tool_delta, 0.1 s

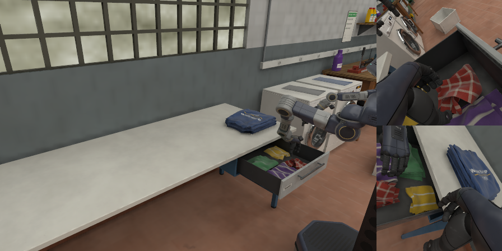R 878 728 1705, 0 100 0, -99 0 12, 58, tips 15 3 126, 18 93 127, 5 59 112, -12 62 113, -26 71 108. L 721 858 1523, 11 99 0, -78 9 -62, 52, tips 15 -13 124, 21 -80 125, 4 -80 125, -13 -81 122, -28 -82 110. Base. Camera 1611, 0 40 92, 100 0 0

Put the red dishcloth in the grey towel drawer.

R500500500500500500513t500486497i497513497m501484464r502477457l505468457 L500500500500500500501t500500500i500500500m500500500r500500500l500500500 B500500500
